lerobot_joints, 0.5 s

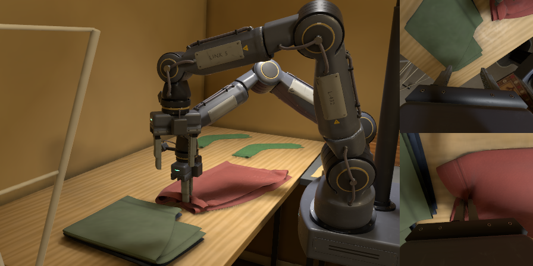R joints -28 69 15 64 -36 67 60, 505 112 26, -1 -6 -100, -9 -99 6, 8. L joints 15 14 7 91 -22 74 -52, 441 341 211, 0 -1 -100, -77 -64 1, 68. Torso joints 452. Base. Camera 50 1183 507, 36 -91 -23, -93 -37 3
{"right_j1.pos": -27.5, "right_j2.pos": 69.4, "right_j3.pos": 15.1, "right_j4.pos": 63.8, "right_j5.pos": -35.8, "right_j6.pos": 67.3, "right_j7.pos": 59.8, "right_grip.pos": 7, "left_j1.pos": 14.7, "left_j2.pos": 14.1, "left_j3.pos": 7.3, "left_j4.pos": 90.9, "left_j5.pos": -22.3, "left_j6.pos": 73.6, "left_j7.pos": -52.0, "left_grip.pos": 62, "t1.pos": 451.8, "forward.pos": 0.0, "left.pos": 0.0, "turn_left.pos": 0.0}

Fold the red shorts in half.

{"right_j1.pos": -26.6, "right_j2.pos": 64.5, "right_j3.pos": 15.9, "right_j4.pos": 66.4, "right_j5.pos": -34.4, "right_j6.pos": 68.6, "right_j7.pos": 58.9, "right_grip.pos": 4, "left_j1.pos": 14.8, "left_j2.pos": 14.1, "left_j3.pos": 7.3, "left_j4.pos": 90.9, "left_j5.pos": -22.3, "left_j6.pos": 73.5, "left_j7.pos": -52.0, "left_grip.pos": 62, "t1.pos": 452.0, "forward.pos": 0.0, "left.pos": 0.0, "turn_left.pos": 0.0}
